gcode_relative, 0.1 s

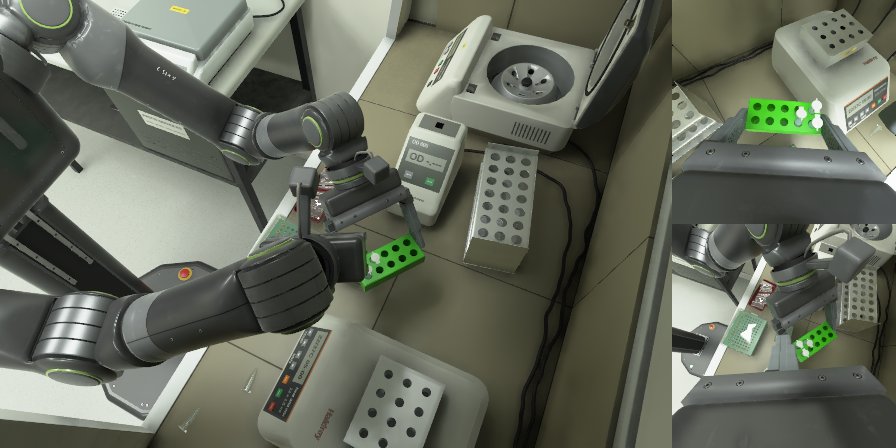R 603 132 244, -17 59 -79, 91 40 11, 0. L 658 181 155, 55 -42 -72, -60 -80 1, 100. Camera 772 -93 782, -28 41 -87, 89 44 -9

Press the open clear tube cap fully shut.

T1 G91 G1 X4.4 Y-6.5 Z0.2 A-1.1 B-2.2 C-2.4 S0.4
T2 G91 G1 X13.1 Y1.2 Z-3.0 A-0.1 B0.1 C4.2 S90.3
